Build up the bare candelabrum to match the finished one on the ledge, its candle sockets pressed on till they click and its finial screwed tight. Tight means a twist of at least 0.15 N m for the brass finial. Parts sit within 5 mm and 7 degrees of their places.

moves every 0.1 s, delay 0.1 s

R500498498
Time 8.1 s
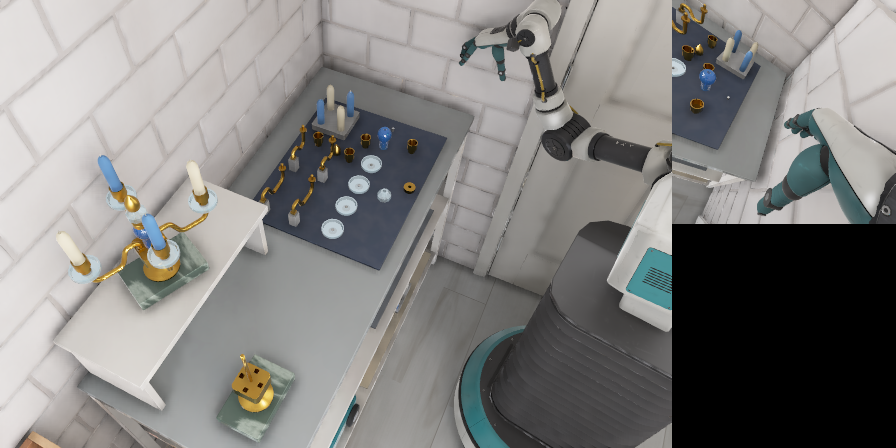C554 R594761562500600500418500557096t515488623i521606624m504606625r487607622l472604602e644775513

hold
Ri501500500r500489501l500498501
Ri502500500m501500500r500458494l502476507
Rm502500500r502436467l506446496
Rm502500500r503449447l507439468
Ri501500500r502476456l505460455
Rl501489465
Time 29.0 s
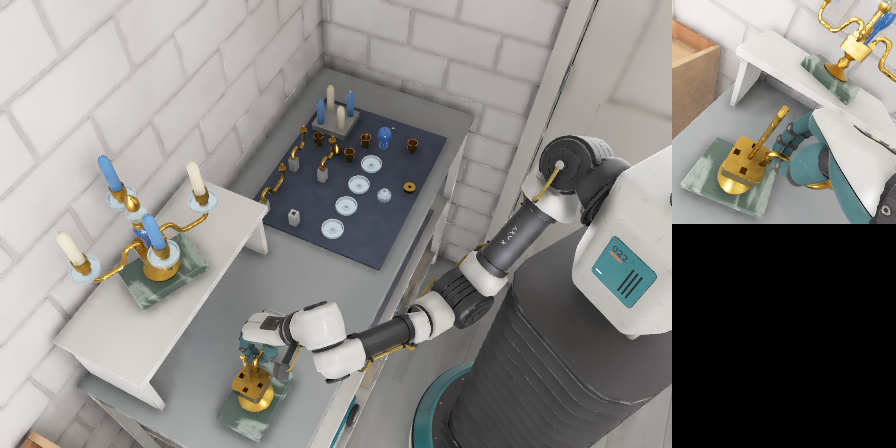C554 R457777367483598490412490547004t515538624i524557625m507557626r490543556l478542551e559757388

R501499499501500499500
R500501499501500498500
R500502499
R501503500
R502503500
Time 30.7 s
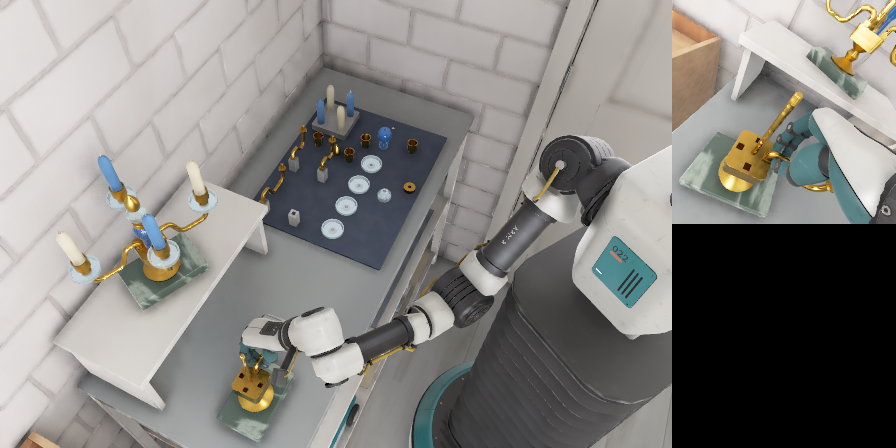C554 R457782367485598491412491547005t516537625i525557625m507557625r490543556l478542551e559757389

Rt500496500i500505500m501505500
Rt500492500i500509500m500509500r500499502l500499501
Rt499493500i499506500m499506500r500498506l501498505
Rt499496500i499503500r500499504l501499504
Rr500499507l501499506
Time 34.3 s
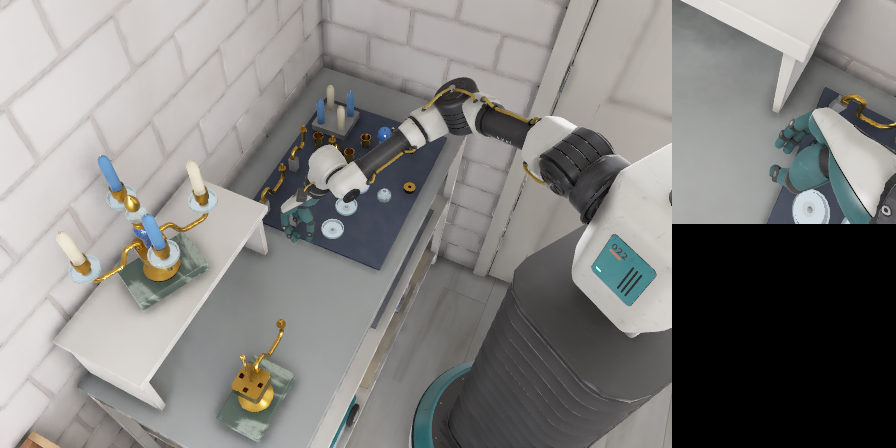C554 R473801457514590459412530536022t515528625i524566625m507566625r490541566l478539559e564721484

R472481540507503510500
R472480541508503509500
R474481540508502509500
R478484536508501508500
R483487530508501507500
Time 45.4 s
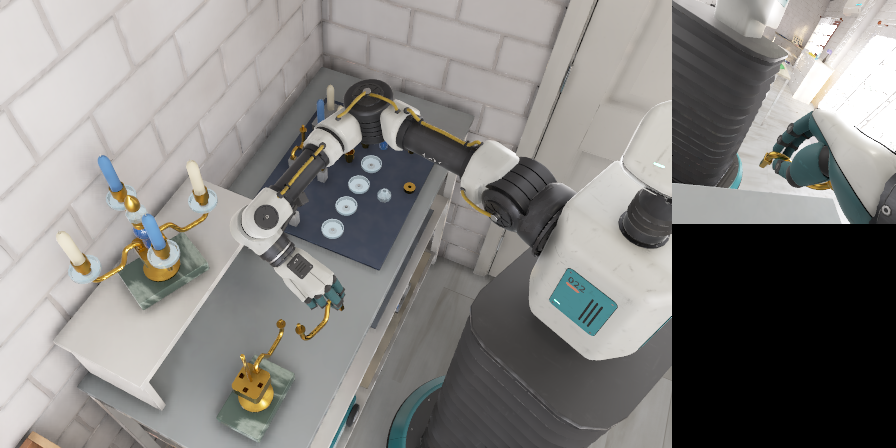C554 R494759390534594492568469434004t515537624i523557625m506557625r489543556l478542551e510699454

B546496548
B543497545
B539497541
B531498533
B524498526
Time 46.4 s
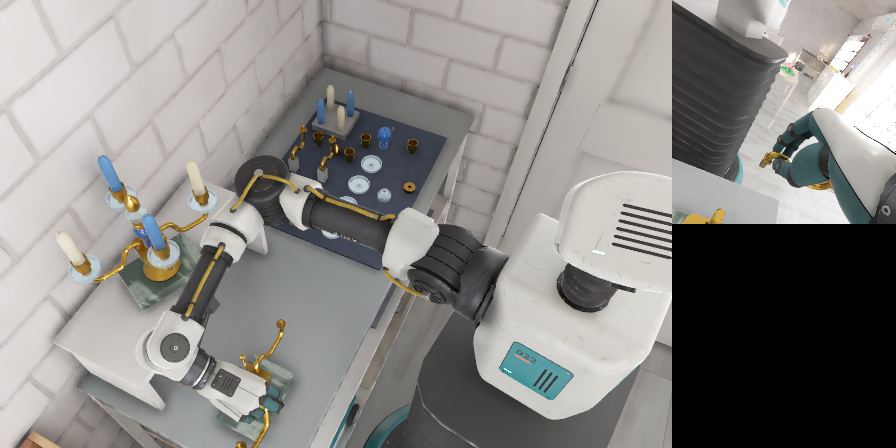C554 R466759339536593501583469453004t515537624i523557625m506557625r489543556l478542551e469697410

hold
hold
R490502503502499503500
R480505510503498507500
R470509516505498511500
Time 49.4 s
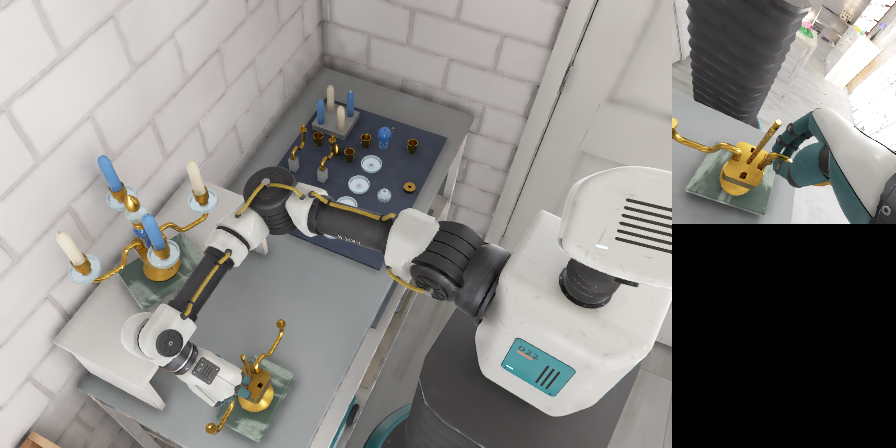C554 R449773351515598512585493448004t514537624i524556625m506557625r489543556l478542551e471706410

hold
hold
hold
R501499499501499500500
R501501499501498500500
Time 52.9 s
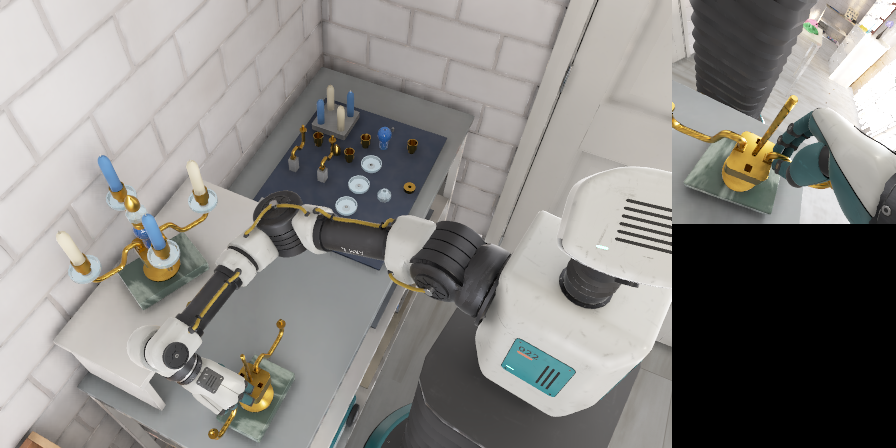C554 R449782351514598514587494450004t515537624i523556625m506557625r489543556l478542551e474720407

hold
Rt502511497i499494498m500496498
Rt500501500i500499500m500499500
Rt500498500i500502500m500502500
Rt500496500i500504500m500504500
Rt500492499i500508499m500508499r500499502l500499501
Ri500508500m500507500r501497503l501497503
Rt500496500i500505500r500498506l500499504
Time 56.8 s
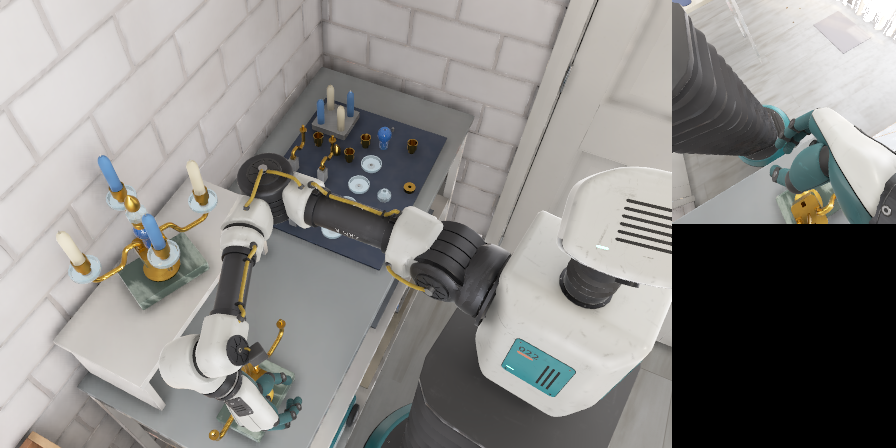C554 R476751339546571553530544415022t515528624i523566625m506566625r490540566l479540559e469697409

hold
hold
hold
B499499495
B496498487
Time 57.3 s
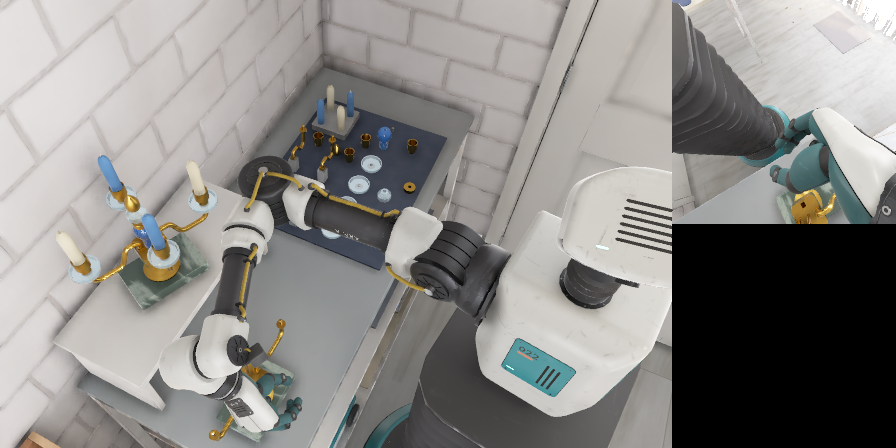C554 R476751339546571553530544415022t515528624i523566625m506566625r490540566l479540559e469698409

B494497477
B491495467
B489494457
B486493449
B484492441
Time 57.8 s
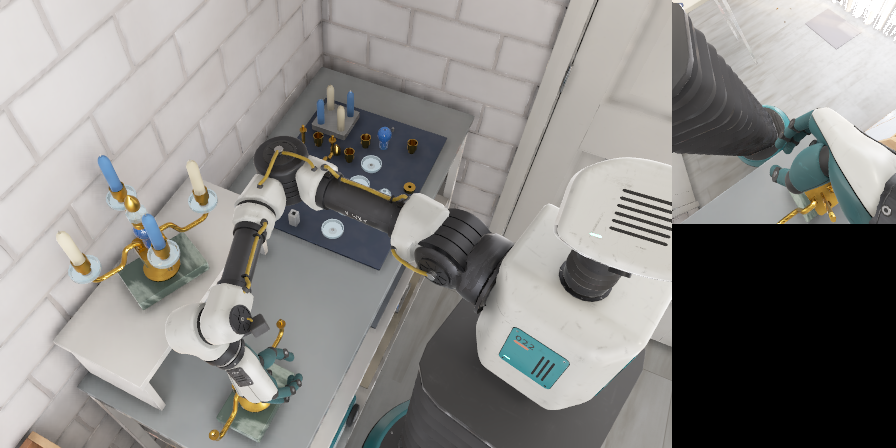C554 R476751353551571548522544413022t515528624i523566625m506566625r490540566l479540559e476698424

B483491436
B482491430
B480490425
B479489422
B478489419
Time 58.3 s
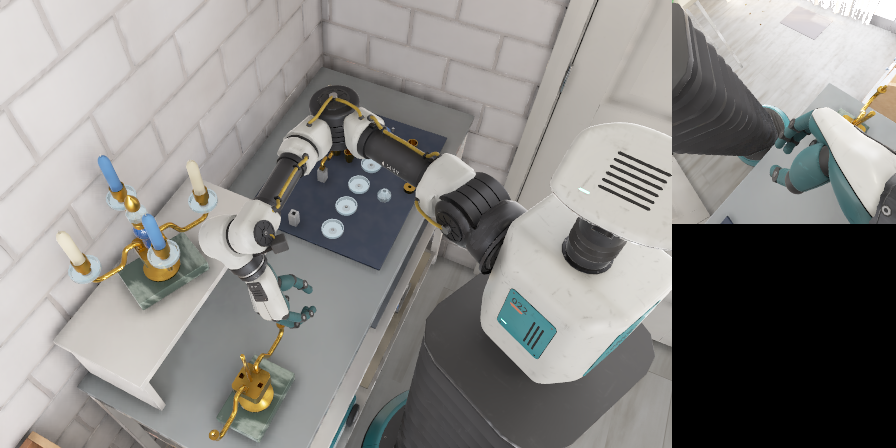C554 R482751385560571536502544410022t515528624i523566625m506566625r490540566l479540559e501698457

B478490419
B478489419
B478489419
B479490422
B480491427
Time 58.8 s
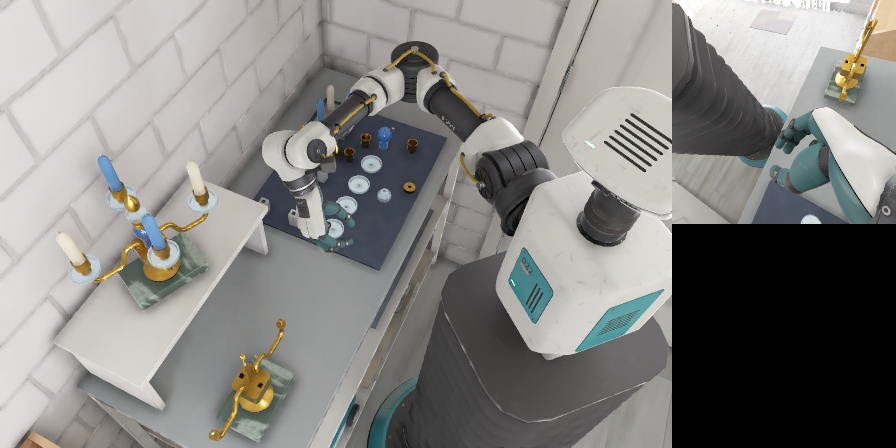C554 R505751428569571514472544414022t515528624i523566625m507566625r490540566l479540559e541698488

B482491431
B484492438
B485492444
B488493454
B490495462
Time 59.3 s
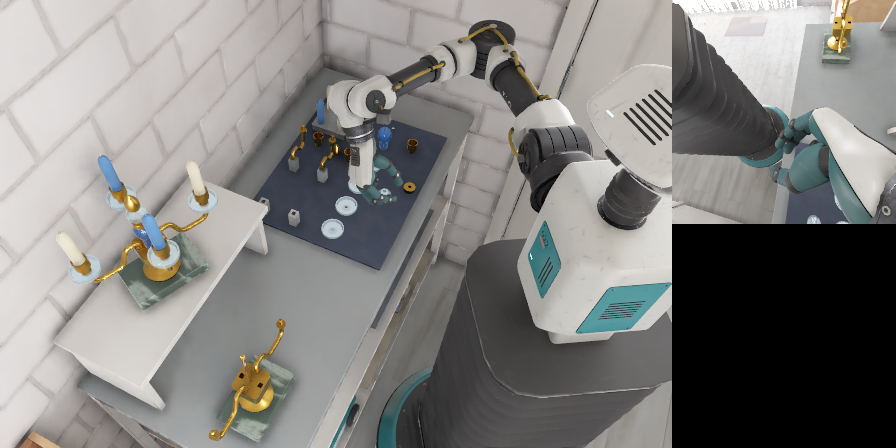C554 R530751454570571497452543424022t515528624i523566625m506566625r490540566l479540559e580698503

B492496471
B495497481
B498499491
hold
hold
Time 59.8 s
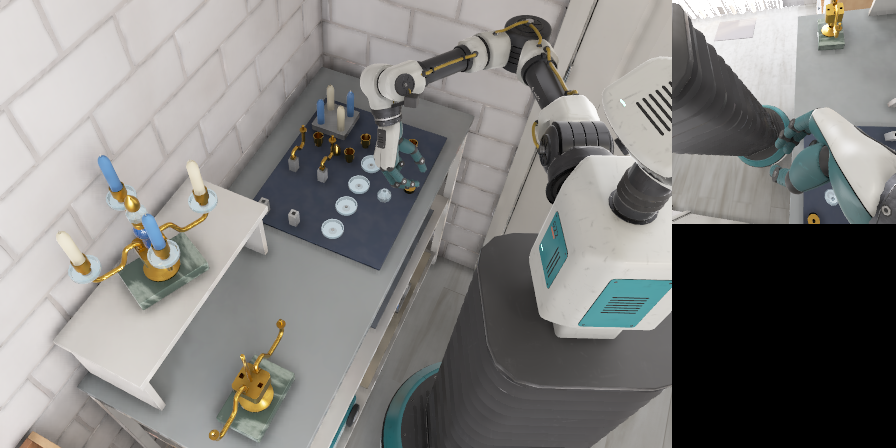C554 R542751462569571490445543429022t515528624i523566625m506566625r490540566l479540559e596698506

hold
hold
hold
hold
hold
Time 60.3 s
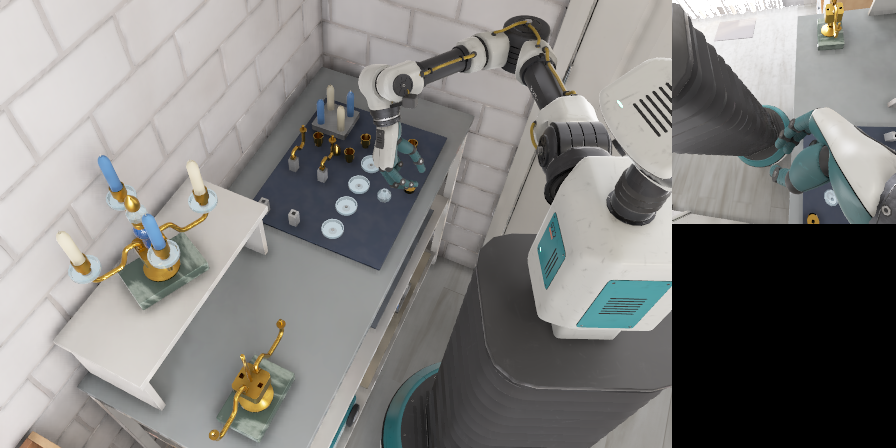C554 R541751462569571490445544429022t515528624i523566625m506566625r490540566l479540559e596698506

hold
R492501504502503502500
R484504509503506504500
R476506515504509507500
R471508520505511508500
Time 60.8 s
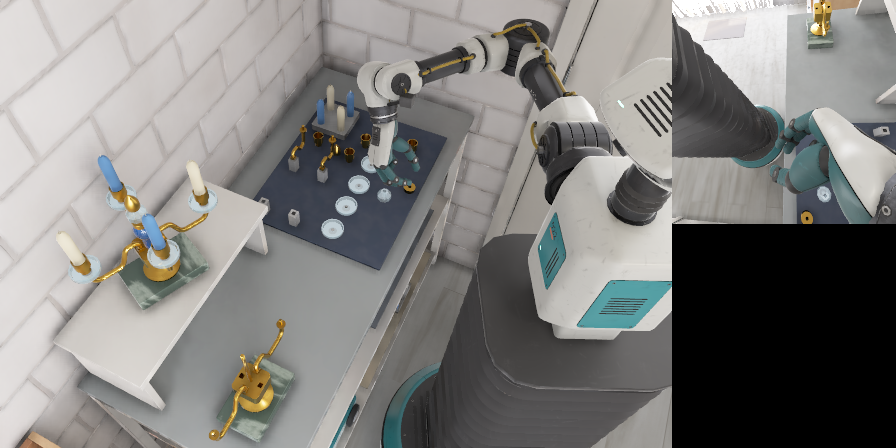C554 R538752464567573489441544432022t515528624i523566625m506566625r490540566l479540559e596700506

R469509523506513509500
R468510523507514509500
R469510525507515509500
R470509526507515508500
R471509527507515508500
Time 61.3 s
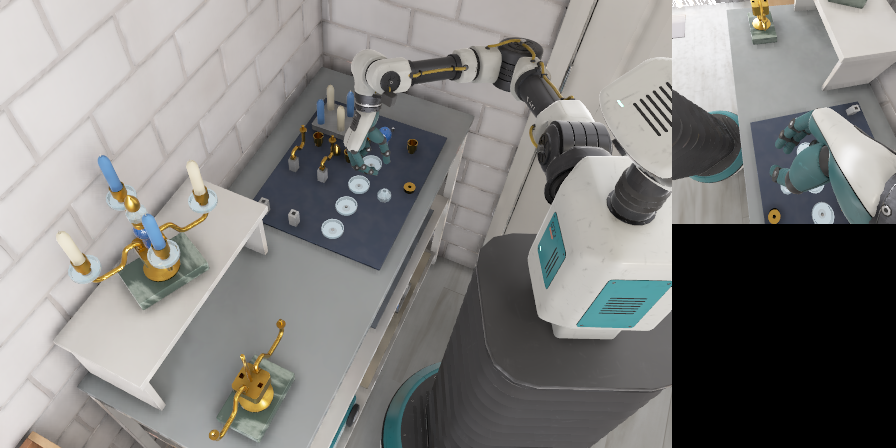C554 R520759478550585483419538455022t515528624i523566625m506566625r490540566l479540559e595710504

R472510527506515507500
R474511528506515507500
R476512528506516506500
R478512527507516506500
R478513527507517506500
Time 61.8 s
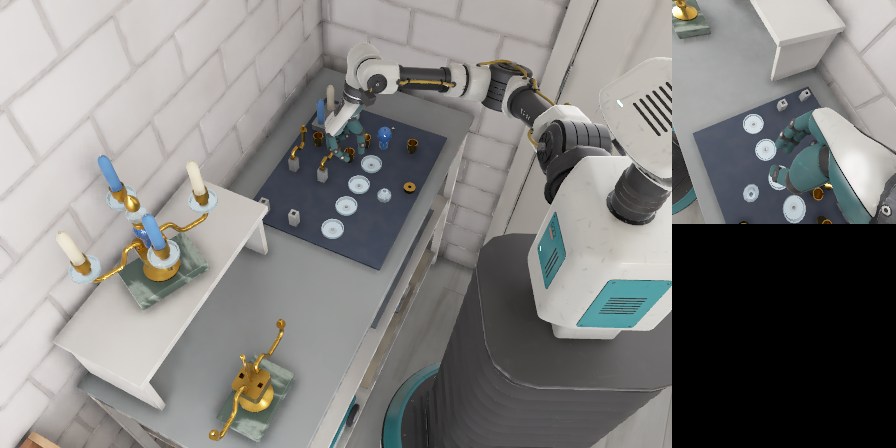C554 R505765493534592480406531484022t515528624i523566625m506566625r490540566l479540559e591722500

R480514527506516505500
R481516526506516504500
R482518525507517504500
R484519524507517503500
R486522522507517502500
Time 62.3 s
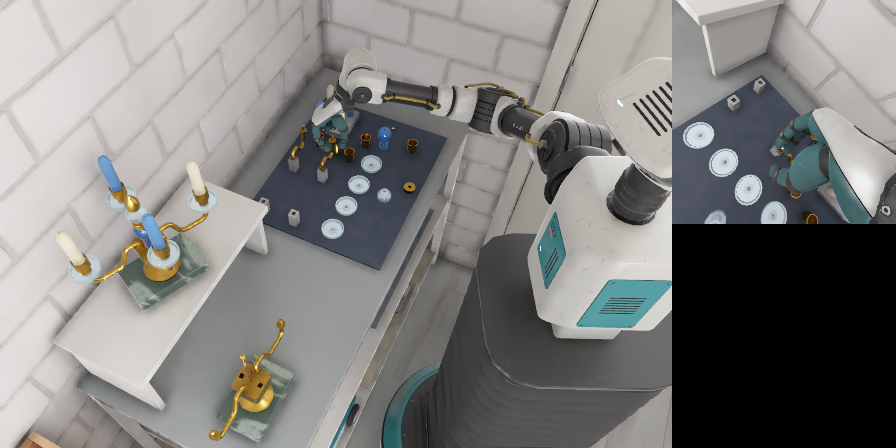C554 R494774507521596482404524516022t515528624i523566625m506566625r490540566l479540559e585733493

R486524519507516502500
R488526515506514501500
R491524510506512500500
R496519505504507500500
R499513501
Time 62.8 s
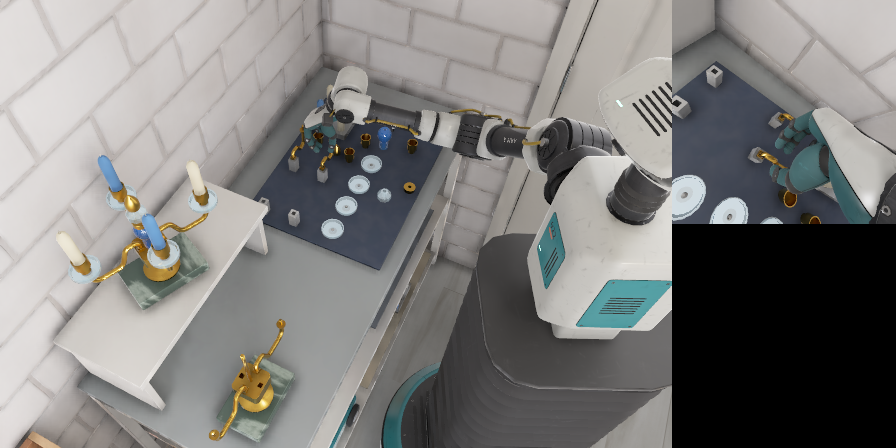C554 R488787516516598487411520541022t515528624i523566625m506566625r490540566l479540559e577743483

R501506500
R501502499501500500500
hold
R500498498
hold
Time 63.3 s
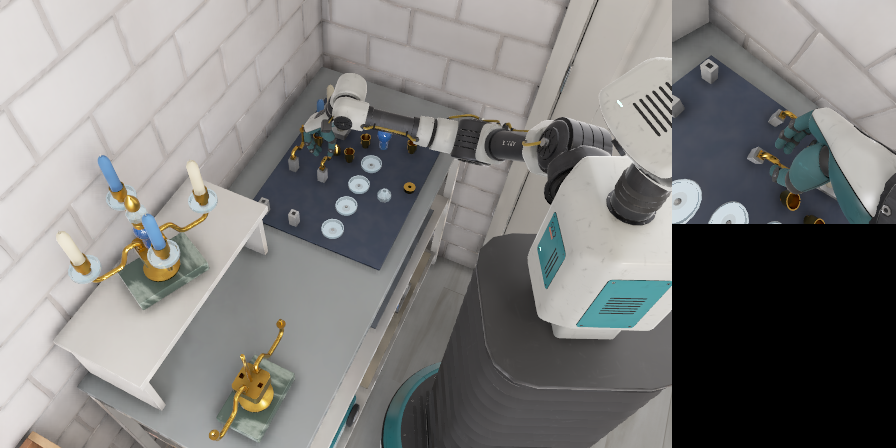C554 R488791516516598488412519542022t515528624i523566625m506566625r490540566l479540559e576745481

hold
R501497499
R502497499
hold
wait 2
R501503498500501499500
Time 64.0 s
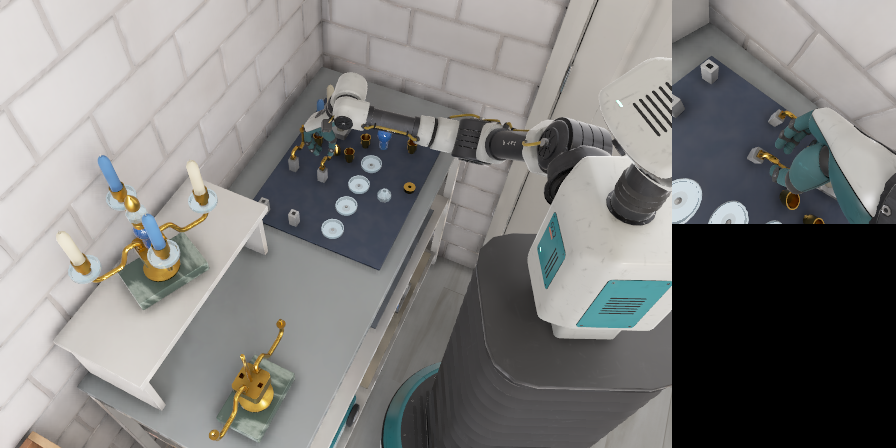C554 R488790516516598488411519542022t515528624i523566625m506566625r490540566l479540559e576745481

R501509498
R500515498500501499500
R500516498500501499500
R500513498
R501506499
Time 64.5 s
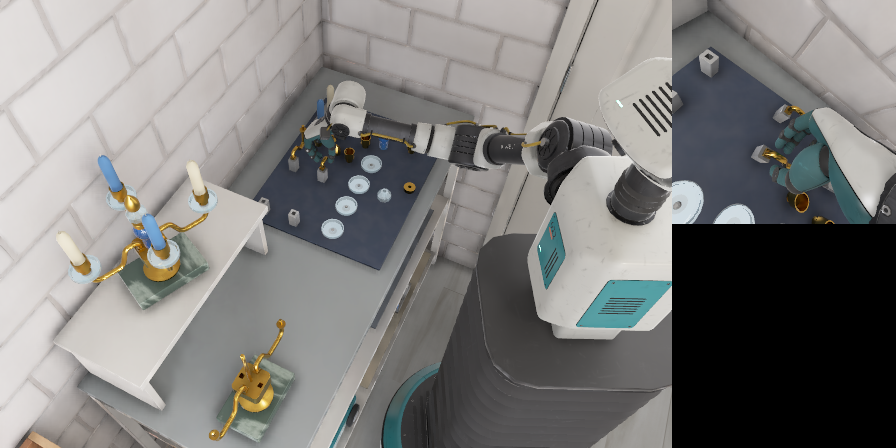C554 R488797516517598487413521544022t515528624i523566625m506566625r490540566l479540559e574747478

R501501499
hold
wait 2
Rt500505500i501496500m500495500
hold
Rt500505500i500496500m500495500
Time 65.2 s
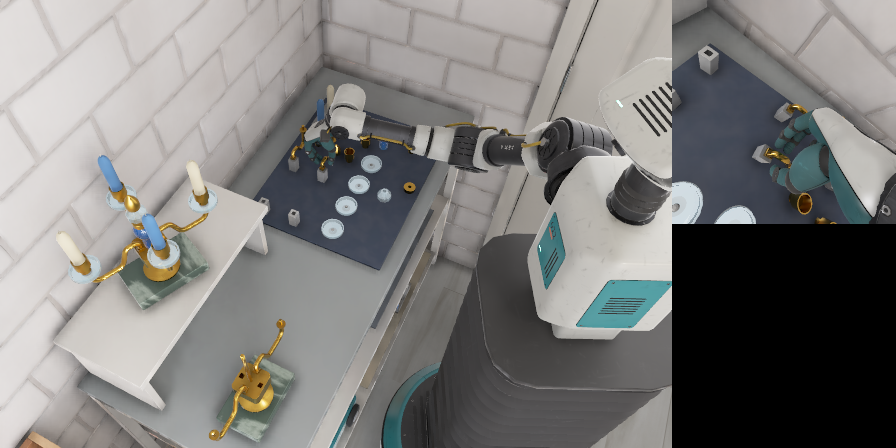C554 R488799516517598487413521544021t515529625i523565625m506565625r490540566l479540559e574748477

Rt500505500i500495500m500495500
Rt500505500m500495500
Rt500505500i500495500m500497500
Rt500502499i500499500
Rt501509497i499497499m499496498r500500499l500500499
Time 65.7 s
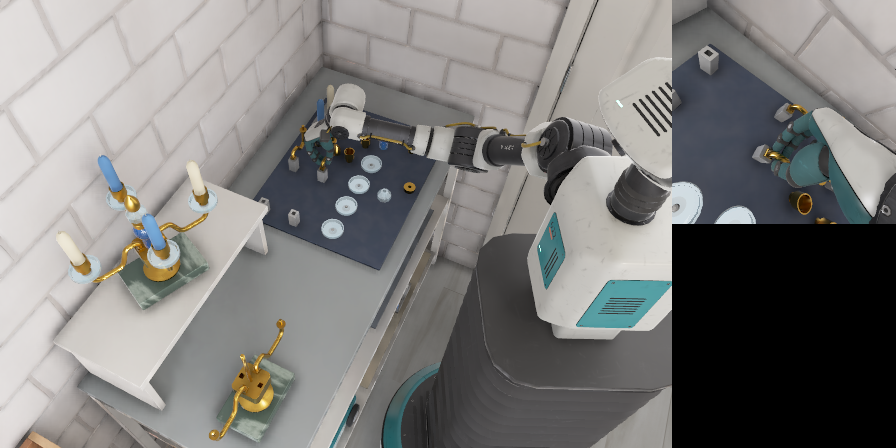C554 R488799516517598487413521544008t515535625i524559625m507558626r490540566l479540559e574748477

Rt502516494i498493497m499492496r500500497l500500497
Rt502520492i498491496m499490495
Rr500500497
Ri498490497r500500497l501501498
Rm500490495l501501498
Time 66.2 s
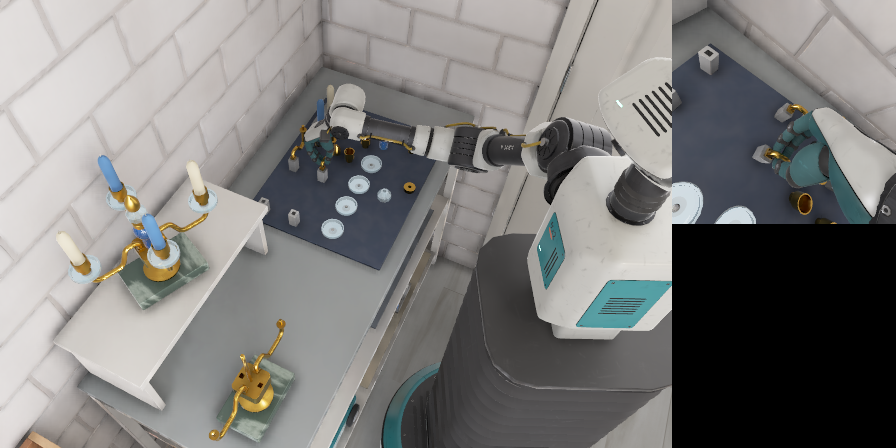C554 R488799516517598487413521544005t515538624i524558625m506558625r490540562l479540557e574748477

Rr500500497l501501498
Ri499490496r500501497l500500498
hold
Rr500501497l500500498
hold
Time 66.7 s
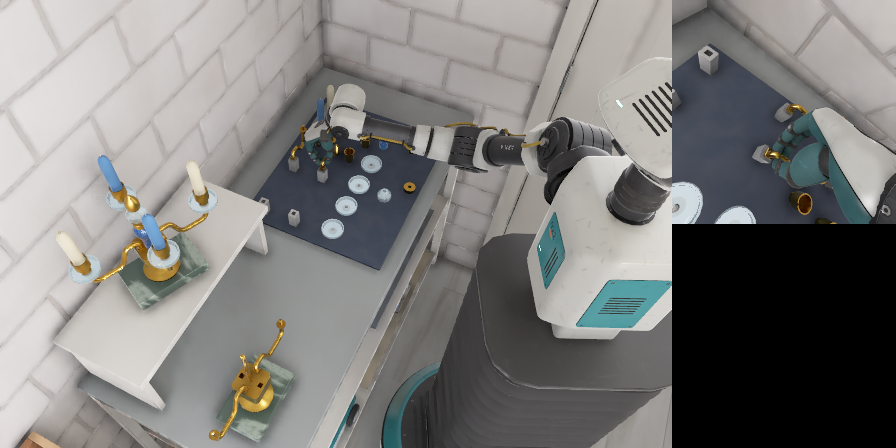C554 R488799516517598487413521544005t515537624i524558625m507558625r490541558l479541553e574748477

hold
R502493499r499501499l500501499
R502487499
R501477499
R500471497500501499500r500502499
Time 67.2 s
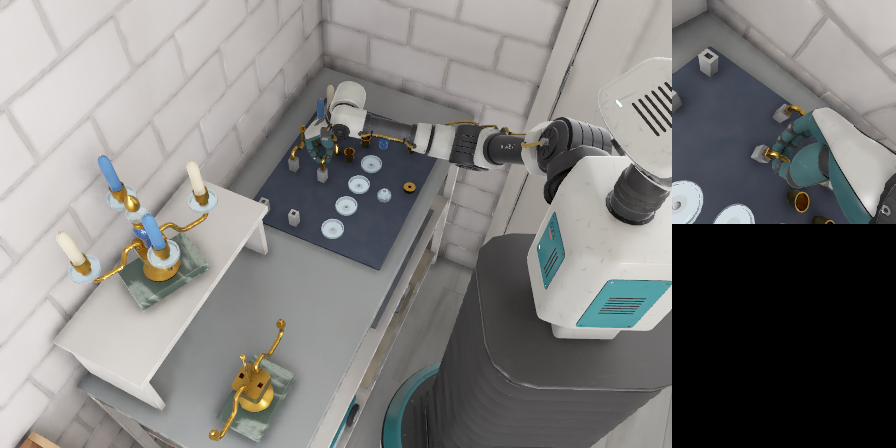C554 R488796516517598487413521544005t515537624i524558625m507558625r490542556l478542552e575747478

R494476488499507498500
R487486479498513497500
R483494473497516497500
R482497471497517497500
R481497468498518496500
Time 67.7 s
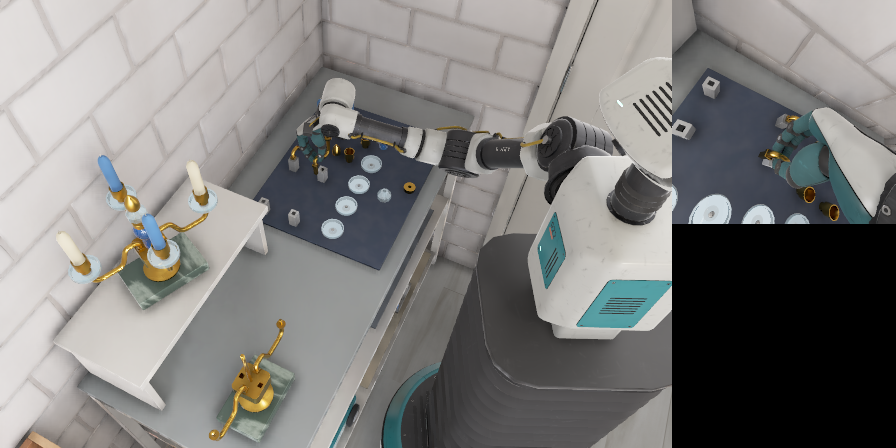C554 R483788507518596480423526559005t515537624i524558625m507558625r490543556l478542551e568748474

R481495467498517496500
R481493465499516497500
R482491465500515497500
R484490468500513498500
R488491475500510498500
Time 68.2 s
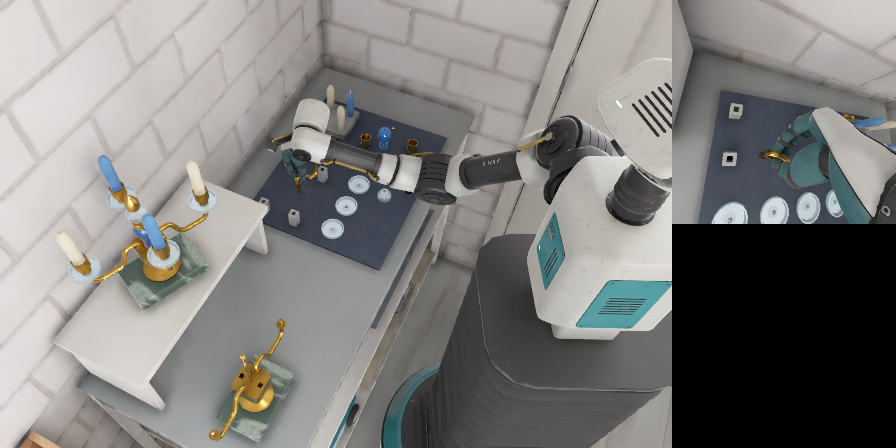C554 R472785490516595473446532578005t515537624i524558625m507558625r490543556l478542551e553750457

R495494486500505499500
hold
hold
R501498499500500500500
hold
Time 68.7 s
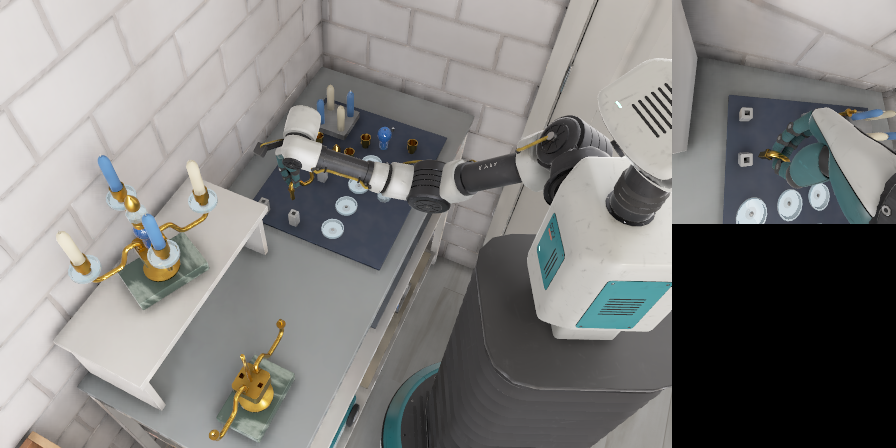C554 R470784485515595472452532581005t515537624i524558625m507558625r490543556l478542551e549749451

B500503498
B500509496
B500516493
R501496496501500500500 B500523490
B500530487
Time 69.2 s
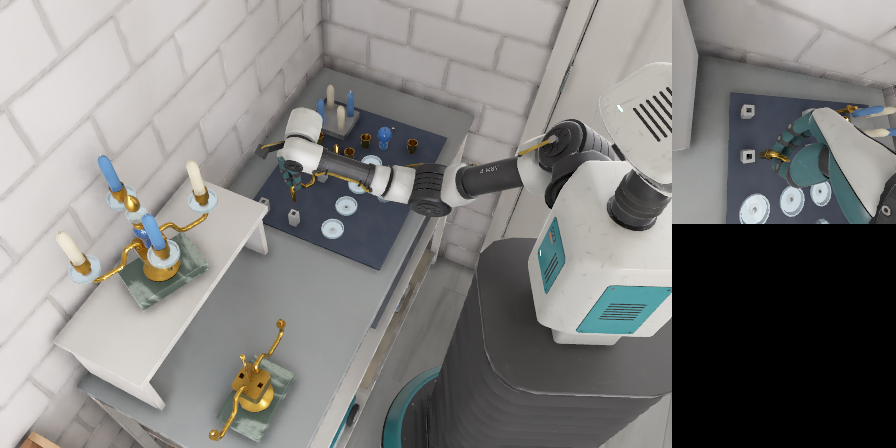C554 R471784482515595471453532582005t515537624i524558625m507558625r490543556l478542551e549749448

B500536484
R501498498 B501541481
B501546479
B501551477
B501556475
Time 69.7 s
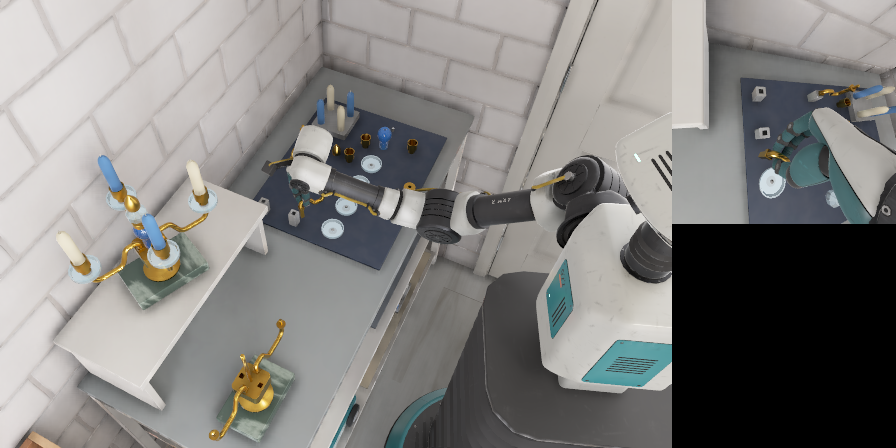C554 R477784469513595471459532585005t515537624i524558625m507558625r490543556l478542551e552749431

B502561473
B502563471
B502567470
B501568469
B502572467
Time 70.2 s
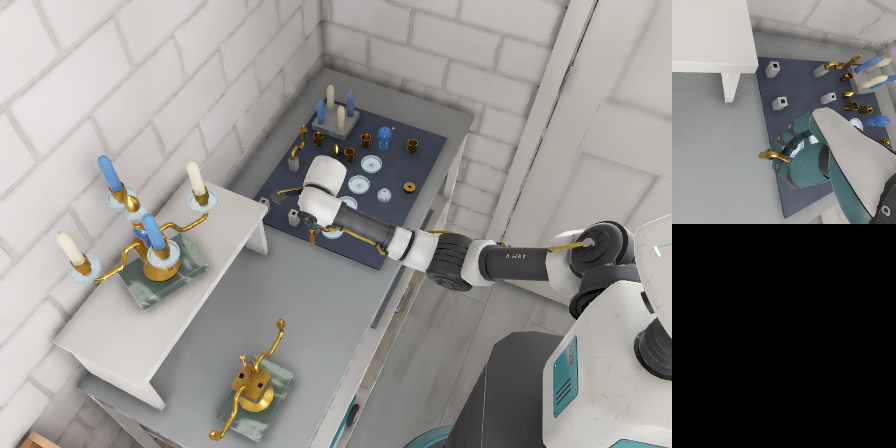C554 R485784448510595470468532589005t515537624i524558625m507558625r490543556l478542551e555749403

R501497498 B502572468
B502574467
B502573467
B502572467
B502571468
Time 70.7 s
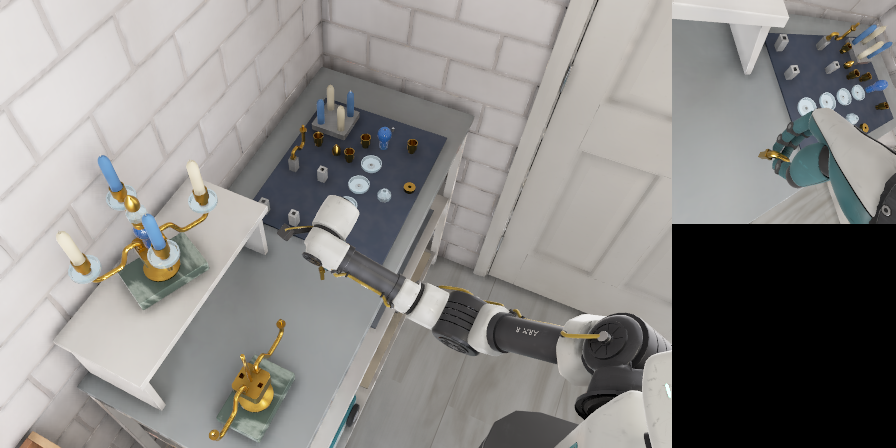C554 R491784423506595469479532592005t515537624i524558625m507558625r490543556l478542551e555749370

B502567470
B501566470
B501561472
B501558474
Rt503518494m498489495 B501555475
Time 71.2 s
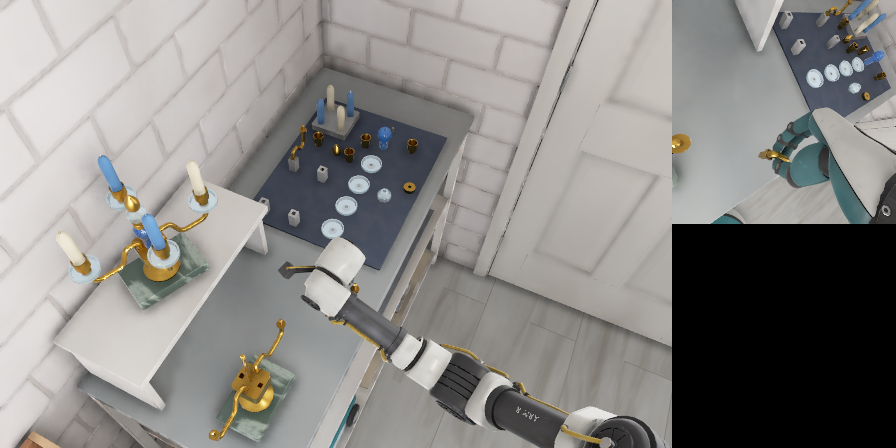C554 R494784400503595468489532594005t515537624i524558625m507558625r490543556l478542551e552749340

B501550477
B501544480
B501538483
B500533486
B500526489
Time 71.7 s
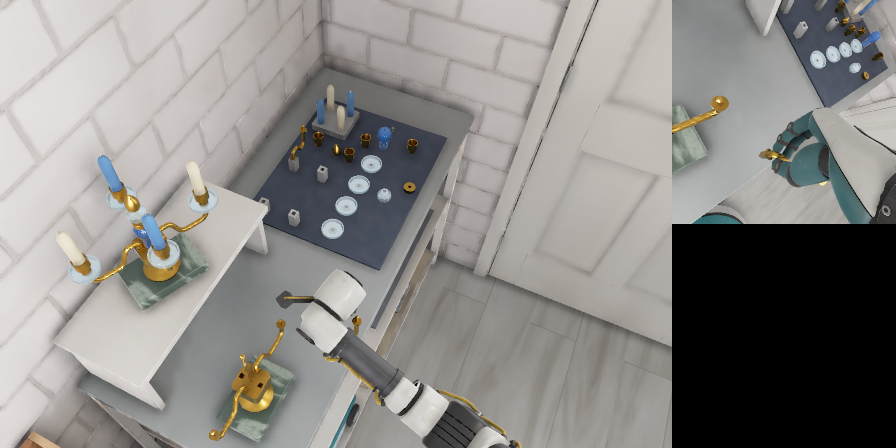C554 R494784384500595468497532595005t515537624i524558625m506557625r490543556l478542551e547749318

B500519491
B500513494
hold
hold
hold
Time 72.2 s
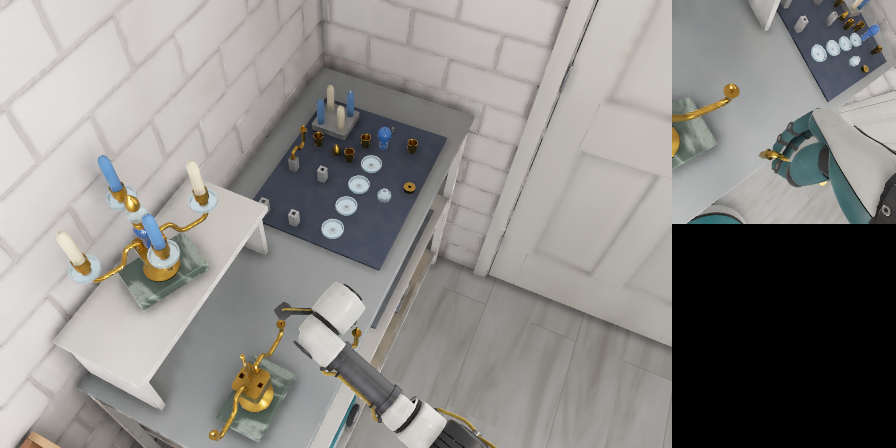C554 R494784378499595468499532595005t515537624i524558625m506557625r490543556l478542551e545749310

hold
hold
Rt502519493
hold
hold
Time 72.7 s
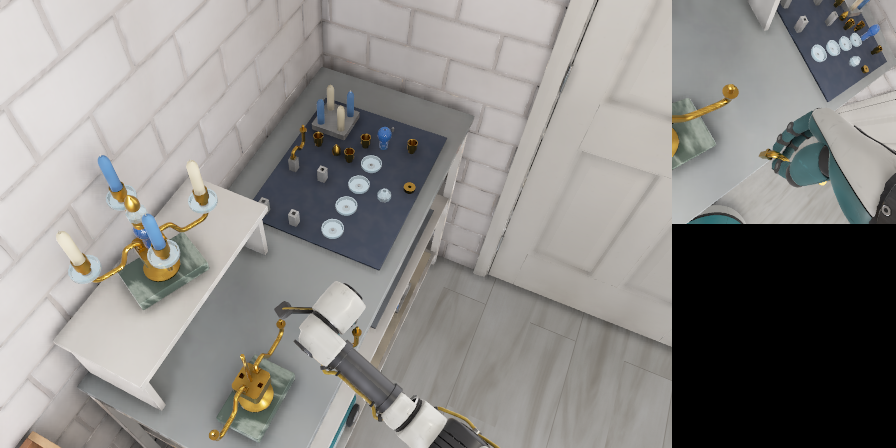C554 R494784379499595468499532595005t515537624i524558625m506557625r490543556l478542551e545749310

hold
hold
hold
R492493492501504499500
R482488485501508498500
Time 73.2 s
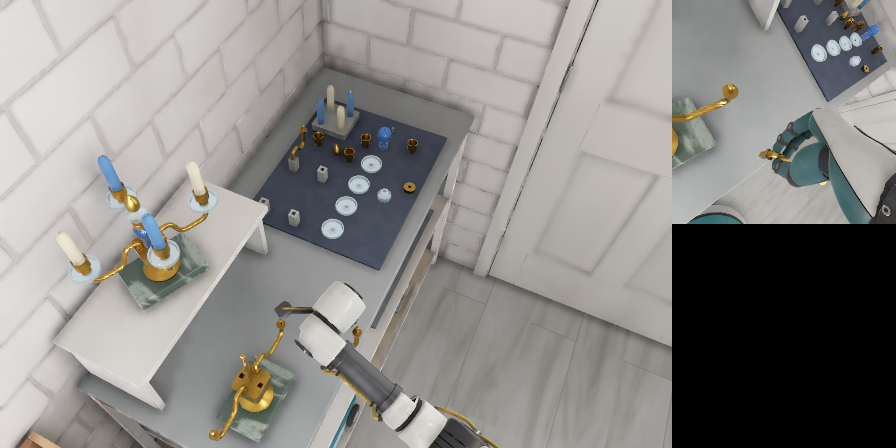C554 R494784379499595468500532595005t515537624i524558625m506557625r490543556l478542551e545749310

R471482478502513498500
R465478474503516497500
R462474470504517497500t501518493
R462472468506517497500
R462473468507517498500
